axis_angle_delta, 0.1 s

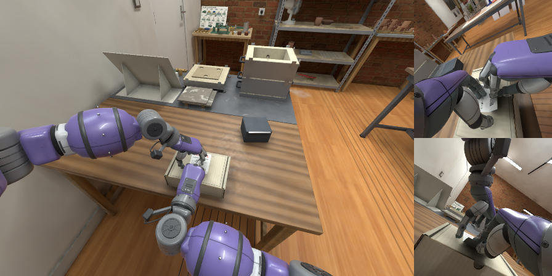R 460 132 836, 71 2 -70, 70 -7 71, 0, tips 15 37 124, 24 49 125, 6 53 124, -10 43 56. L 492 157 826, -2 5 -100, -50 87 6, 46, tips 15 -16 124, 23 -76 126, 6 -77 125, -10 -40 66. Base. Head 14 45. Camera 167 19 1308, 69 17 -71, 23 -97 0

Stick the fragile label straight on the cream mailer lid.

right position: 0.1 0.0 0.0; gripper: 1.2; thumb: 0.0 -0.6 0.0; index: 0.1 1.2 0.0; middle: 0.0 0.6 0.1; ring: 0.0 -0.1 0.4
left position: -0.2 0.1 -0.5; rotation: 0.68 0.69 -0.24 0.9; gripper: 4.9; thumb: 0.0 0.0 0.0; index: 0.1 -0.3 0.0; middle: 0.0 -0.2 0.1; ring: 0.0 0.0 -0.1
